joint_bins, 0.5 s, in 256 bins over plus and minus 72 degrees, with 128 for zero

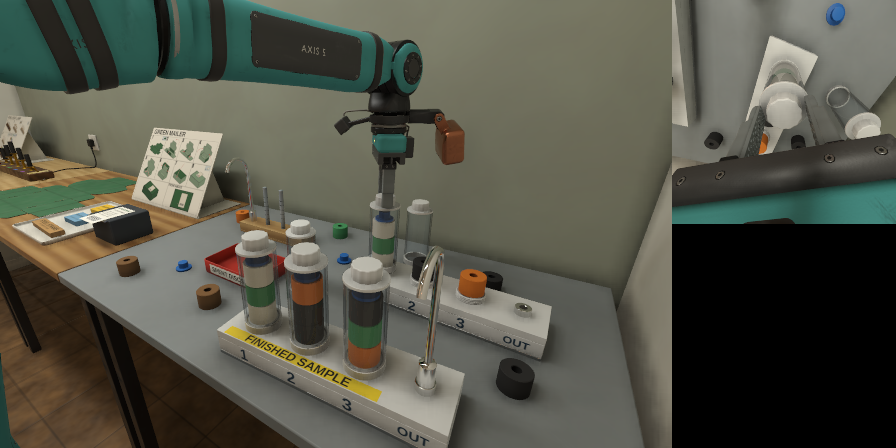R joints 21 6 88 0 86 43, 678 -242 206, 0 0 -100, 90 43 -1, 47. Camera 83 -430 396, 83 41 -37, 44 -90 -1

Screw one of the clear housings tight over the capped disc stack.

128 128 128 128 129 22 110
